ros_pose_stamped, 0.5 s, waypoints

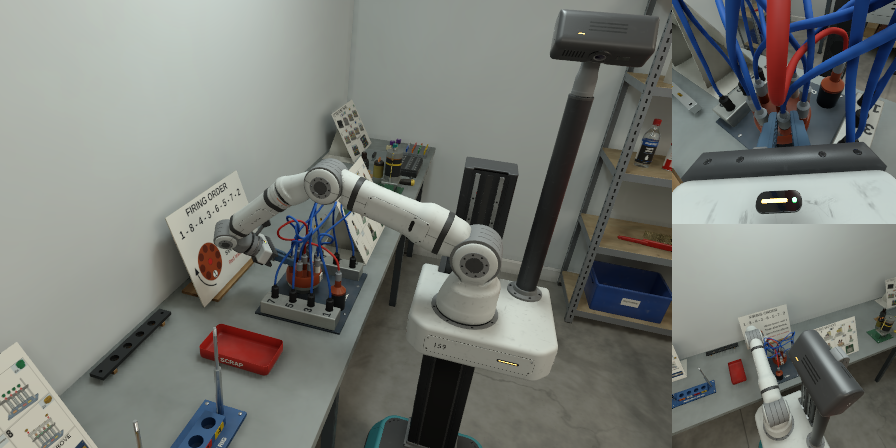R -91 -534 930, -53 67 -53, 79 62 -1, 17. Base. Camera 1104 -61 1716, -86 -24 -45, -30 95 6
pose: {position: {x: -0.0912, y: -0.5335, z: 0.9299}, orientation: {x: -0.385, y: -0.784, z: -0.211, w: 0.439}}
gripper: {position: 0.0174}
base: {forward: 0.0000, left: 0.0000, turn_left: 0.000}

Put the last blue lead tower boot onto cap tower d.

pose: {position: {x: -0.0914, y: -0.5335, z: 0.9260}, orientation: {x: -0.384, y: -0.787, z: -0.211, w: 0.434}}
gripper: {position: 0.0000}
